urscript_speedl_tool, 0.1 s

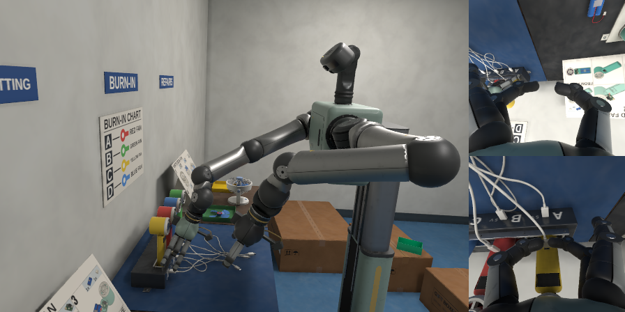R -187 617 1068, -41 91 1, -3 0 -100, 6, tips 0 -14 130, 23 78 145, 0 9 131, -23 88 141. L 8 472 793, -44 89 14, -30 0 -95, 23, tips 0 21 129, 23 -102 129, 0 -19 131, -23 -101 131. Base. Camera 724, 1 23 97, 100 -5 0

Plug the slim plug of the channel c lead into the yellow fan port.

speedl(in_tool([-0.019, -0.001, 0.019, 0.00, 0.00, 0.00]), a=5) # right
rq_move(255) # right
set_thumb([0.000, 0.000, 0.000]) # right
set_index([0.000, 0.000, 0.000]) # right
set_middle([0.000, 0.000, 0.000]) # right
set_ring([0.000, 0.000, 0.000]) # right
speedl(in_tool([0.000, 0.000, 0.000, 0.00, 0.00, 0.00]), a=5) # left
rq_move(209) # left
set_thumb([0.000, 0.000, 0.000]) # left
set_index([0.000, 0.000, 0.000]) # left
set_middle([0.000, 0.000, 0.000]) # left
set_ring([0.000, 0.000, 0.000]) # left
set_base([0.000, 0.000, 0.00])
